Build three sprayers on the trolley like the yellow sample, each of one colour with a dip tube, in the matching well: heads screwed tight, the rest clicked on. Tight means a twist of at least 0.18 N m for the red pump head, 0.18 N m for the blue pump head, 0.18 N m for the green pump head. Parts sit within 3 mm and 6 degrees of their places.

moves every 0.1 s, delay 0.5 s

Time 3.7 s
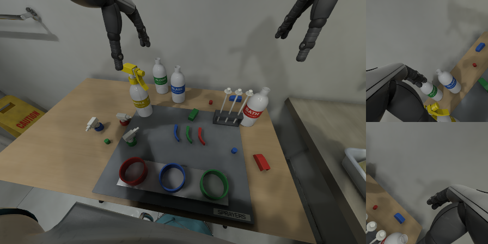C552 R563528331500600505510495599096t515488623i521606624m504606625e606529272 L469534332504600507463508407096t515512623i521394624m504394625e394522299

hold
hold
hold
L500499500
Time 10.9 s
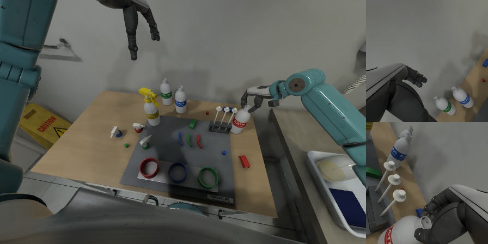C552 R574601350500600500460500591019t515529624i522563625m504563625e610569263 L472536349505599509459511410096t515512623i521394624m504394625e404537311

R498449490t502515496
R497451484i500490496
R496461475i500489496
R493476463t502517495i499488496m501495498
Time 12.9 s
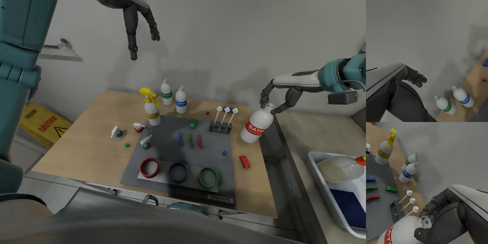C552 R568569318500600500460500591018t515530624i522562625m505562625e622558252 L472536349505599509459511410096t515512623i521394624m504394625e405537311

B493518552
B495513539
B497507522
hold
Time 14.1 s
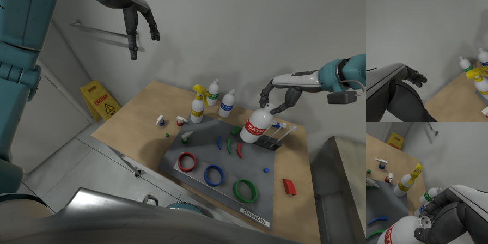C552 R568569318500600500460500591018t515530624i522562625m505562625e621558252 L472536349505599509459511410096t515512623i521394624m504394625e404537311

hold
hold
R497500499500499500500
R493500498500498500500
R487501496500496500500
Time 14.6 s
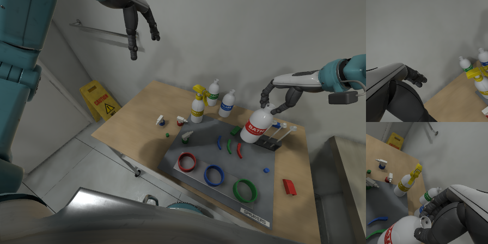C552 R568569318500600500460500591018t515530624i522562625m505562625e622558252 L472536349505599509459511410096t515512623i521394624m504394625e404537311

R481502494500494500500
R473502491500492500500
R466502490500490500500
R459503488500487500500
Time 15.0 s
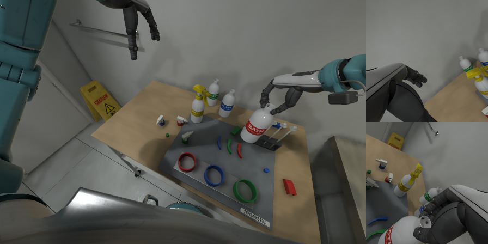C552 R567569318500600500459500591018t517530624i522562625m504562625e621558252 L472536349505599509459511410096t515512623i521394624m504394625e404537311

R453504486500485500500t501518495i498486495
R449504484500485500500
R448505483500484500500
R449507484500484500500
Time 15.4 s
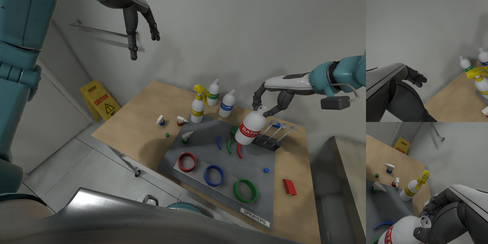C552 R560570316500600500452500588018t517530624i522562625m504562625e619559255 L472536349505599509459511410096t515512623i521394624m504394625e404537311

R450510484500484501500
R452514485500484501500
R456516486500485500500
R462517488500486500500
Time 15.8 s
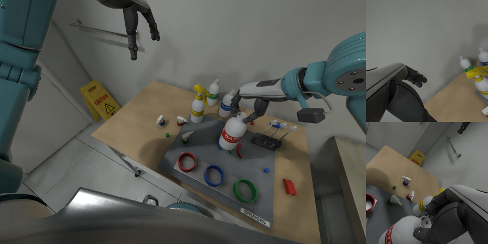C552 R541571310500600500436500577018t517529624i521562625m504561625e612562265 L472536349505599509459511410096t515512623i521394624m504394625e404537311

R468517490500488501500
R476516492500491501500
R482514495500493500500
R488511497500495500500
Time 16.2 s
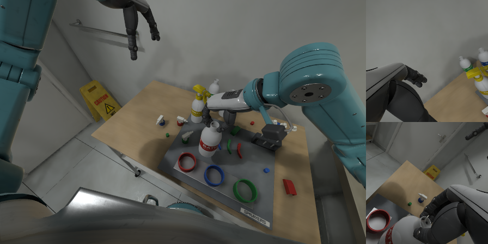C552 R520576304500600500420500560018t516529624i520562625m504561625e600565275 L472536349505599509459511410096t515512623i521394624m504394625e404537311

R493507498500497501500
R497503499t501519494
hold
R500500500500500500500
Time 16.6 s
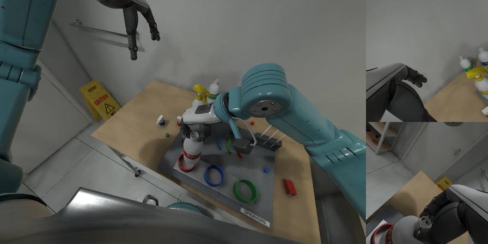C552 R506583300500600500411500545018t516529624i520562625m504561625e590569279 L472536349505599509459511410096t515512623i521394624m504394625e404537311

hold
hold
R500501500499500500500
R500503501498500500500
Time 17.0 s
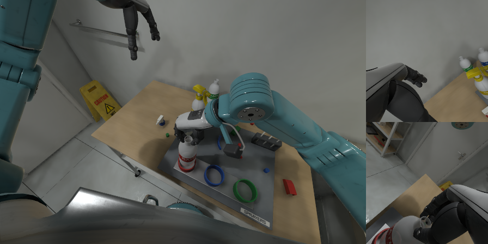C552 R503586299500600500409500540018t516529624i520562625m504561625e588571279 L472536349505599509459511410096t515512623i521394624m504394625e404537311

R500505502497500500500
R501505502
R501506501499500500500
R501506500
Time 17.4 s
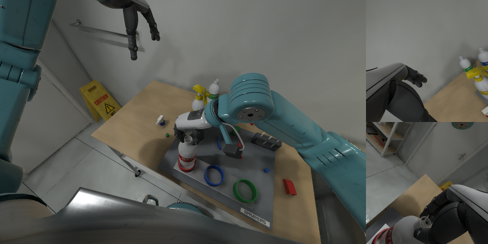C552 R503586299500600500408500540018t516529624i520562625m504561625e588571279 L472536349505599509459511410096t515512623i521394624m504394625e404537311

R500506500
R500506501
R500506501
R500506500t500519494m500495498
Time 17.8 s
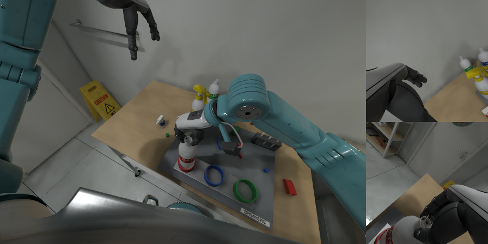C552 R503588299500600497408501540018t516529624i520562625m504561625e588572279 L472536349505599509459511410096t515512623i521394624m504394625e404537311

R500506499
R500506500
R500506500
R500506500
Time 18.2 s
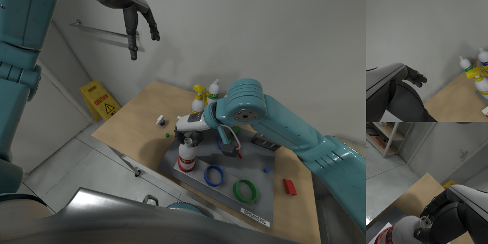C552 R503591300500600497408501540018t516529624i520562625m504561625e589574278 L472536349505599509459511410096t515512623i521394624m504394625e404537311

R500505500
R500505500
R500506500
R500506500
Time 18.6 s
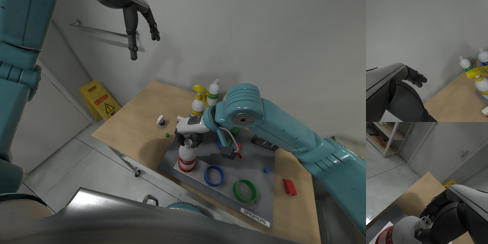C552 R503593300500600497408501540018t514529624i520562625m504562625e589575276 L472536349505599509459511410096t515512623i521394624m504394625e404537311

R500506500
R500504500t503519494
R500502500499500500500
R500500500500500500500
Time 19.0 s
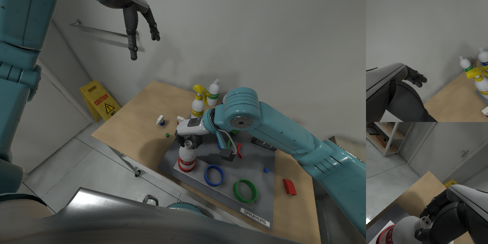C552 R503595300500600497408501540018t514529624i520562625m504562625e589576276 L472536349505599509459511410096t515512623i521394624m504394625e404537311

R500500501500500500500
hold
hold
hold
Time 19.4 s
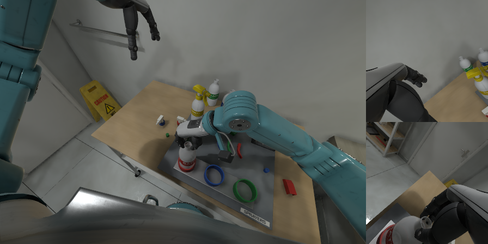C552 R503597300499600497408501540018t514529624i520562625m504562625e589577275 L472536349505599509459511410096t515512623i521394624m504394625e404537311

hold
Rt502511497i500492498m500496499
R500500500500501500500t500502500i500499500m500499500
Rt500499500i500501500m500501500
R500499500500500500500t500499500i500501500m500502500
R500496500t500499500i500502500m500502500
R500491500t500498500i500503500m500503500
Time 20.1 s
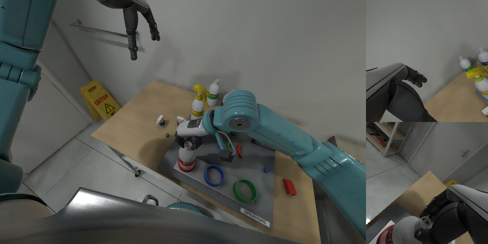C552 R503597300499600497408501540018t514529624i520562625m504562625e589577275 L472536349505599509459511410096t515512623i521394624m504394625e404537311

R500484500t500493500i500509500m500508500
R500481500t501489500i500512500m500512500
R500484500t501491500
R500489499
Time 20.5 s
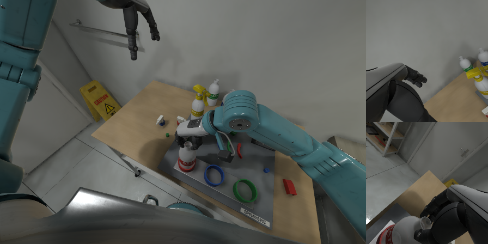C552 R503597300499600497409501541022t514527625i521564626m504563625e589577275 L472536349505599509459511410096t515512623i521394624m504394625e404537311

Rm501503500
R500498500
hold
hold
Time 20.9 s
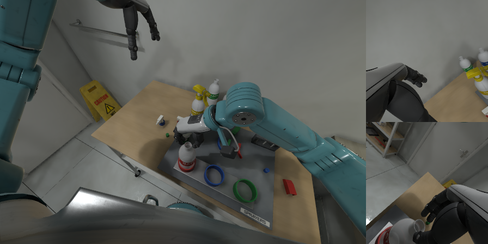C552 R503591300499600497409501541035t514521625i521571626m503571625e589574277 L472536349505599509459511410096t515512623i521394624m504394625e404537311

Ri500501500
Rt500497501i499505501m500495498
Rt500489501i498514501m500480488
Rt500479500i496521500m501472472
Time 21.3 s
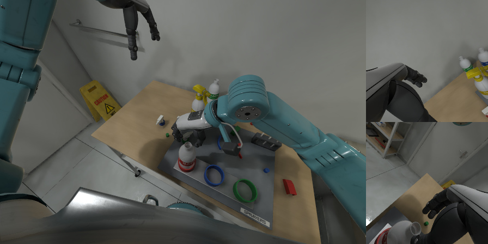C552 R503588299499600497409501541046t515516625i521577626m504578625e588573278 L472536349505599509459511410096t515512623i521394624m504394625e404537311

Rt500476498i495521498m502472458
Rt500481497i496516497m502485463
Rm501494477
hold
Rm500500496
hold
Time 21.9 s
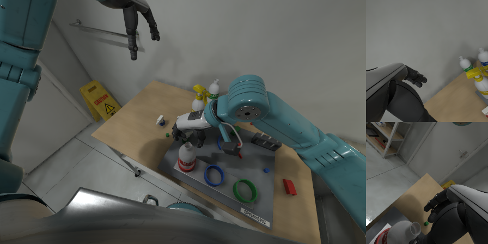C552 R503588300499600497409501541053t515506626i519590627m504559613e588573278 L472536349505599509459511410096t515512623i521394624m504394625e404537311

Rm500500499
hold
hold
hold
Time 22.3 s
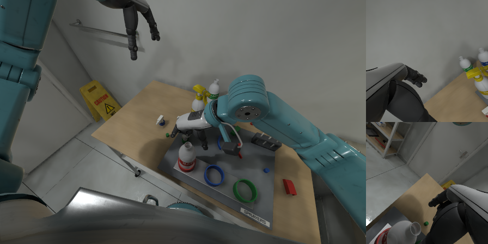C552 R503588299499600497409501541071t515488623i515604624m506543576e588573278 L472536349505599509459511410096t515512623i521394624m504394625e404537311

R507500502500501500500t500511502i500493501
R516500503500504500500t500517502i500488501
R530499505500508500500t500516501i500488500
R542499508500511500500t500512500i500493499
R550498510500513499500t500510500i500493499
R553498510500515499500t500513500i500489500
R554498510500515499500t500513500i500487500
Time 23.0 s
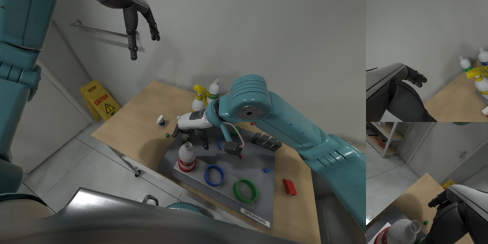C552 R505588300499600497409501542064t515492624i515599626m506543574e589573278 L472536349506599509459511410096t515512623i521394624m504394625e404537311

R554499510500515499500i500488500
R554499511500515499500t500502500i500496500
R554498511500515500500t500498500i500499500
R554498510501514500500t500498500i500499500
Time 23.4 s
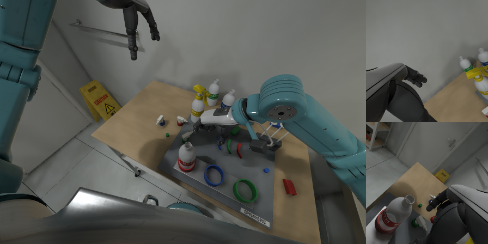C552 R522587303499600497417501556042t515509625i515588625m506543574e601572270 L472536349506599509459511410096t515512623i521394624m504394625e404537311

R554498510501514499500t501506499i501491499m500500499
R554499510500515499500t500502500i500498500m500500501
R554499511500515499500t500505500i500496500m500501500
R554498511500515499500t500500501i499502500m500500501
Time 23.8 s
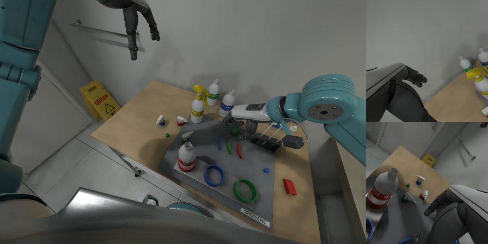C552 R545587307499600497431501573026t515519625i515576625m506543574e615568256 L472536349506599509459511410096t515512623i521394624m504394625e404537311

R554498510501515499500
R554498510501515499500t500499500i500501500
R554499510501515499500
R551498510500514499500
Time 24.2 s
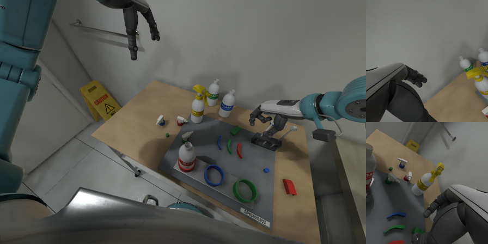C552 R568586311499600498448501586022t515521624i516572625m506543574e625563242 L472536349506599509459511410096t515512623i521394624m504394625e404537311

R547499509500513499500
R536499507500510500500
R523499505501506500500
R511499502
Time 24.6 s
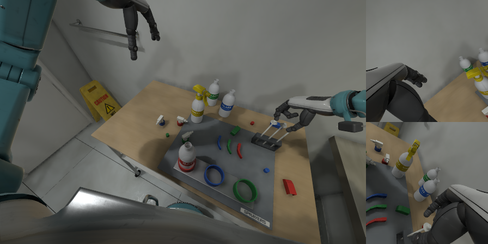C552 R590585315499600499468500595022t515521625i515573625m506543575e629557232 L472536349506599509459511410096t515512623i521394624m504394625e404537311

R503500501500501499500
R500500500
hold
hold
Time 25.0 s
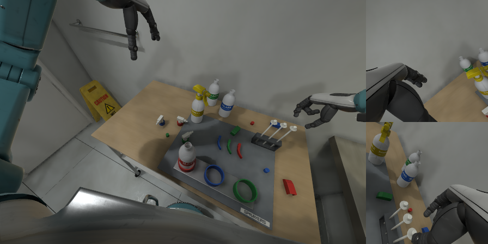C552 R608585318499600499483501599023t515521625i515573625m506543575e630555228 L472536349505599509459511410096t515512623i521394624m504394625e404537311

R499506500t500506500i500496500
R499513500
R500521500t500506500i500496500
R501525501t500505500i500496500
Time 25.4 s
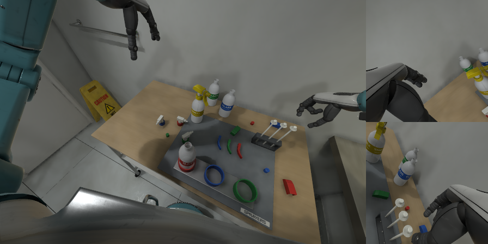C552 R609585319500600500485500599023t515521625i515573625m506543575e630554228 L472536349505599509459511410096t515512623i521394624m504394625e404537311

R500522501501500499500t500505500i500496500
R499516500t500505500i500496500
R500509499500500500500t500504500i500496500
Rt500505500i500496500
Rt500505500i500495500
